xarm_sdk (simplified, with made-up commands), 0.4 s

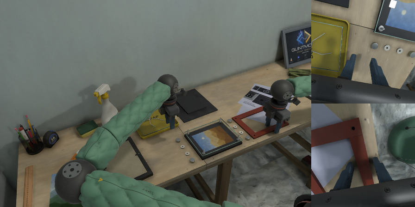R 543 -229 15, -1 0 -100, -100 4 1, 46. L 729 206 92, 0 0 -100, -100 4 0, 33. Camera -35 563 844, 75 -29 -60, -42 -90 -9
right.set_servo_cartesian([543.1, -228.9, 14.7, 179.7, 0.1, -92.4])
right.set_gripper_position(352)
left.set_servo_cartesian([728.9, 205.6, 91.8, 179.8, 0.1, -92.4])
left.set_gripper_position(254)

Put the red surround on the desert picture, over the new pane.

right.set_servo_cartesian([542.6, -229.0, 13.6, 179.7, 0.1, -92.4])
right.set_gripper_position(43)
left.set_servo_cartesian([728.9, 205.7, 91.7, 179.8, 0.1, -92.3])
